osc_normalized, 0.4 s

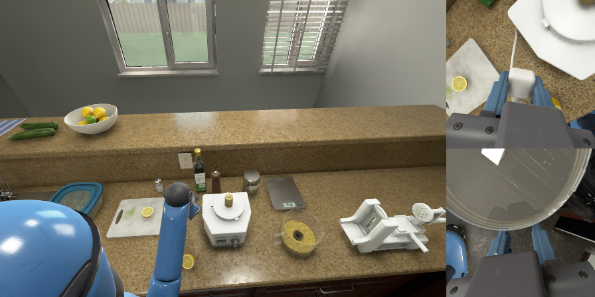R 191 -629 1136, 11 -42 -90, -29 -88 38, 33. L 452 337 1119, 37 16 -92, -31 -91 -28, 35. Base. Head 25 38. Camera 109 36 1768, 71 33 -62, 42 -91 0

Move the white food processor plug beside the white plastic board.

[0.000, 0.000, 0.000, 0.000, 0.000, 0.000, 0.97, -0.079, 0.078, -0.111, -0.218, -0.009, 0.610, 0.44, 0.000, 0.000, 0.000, 0.000, 0.000]
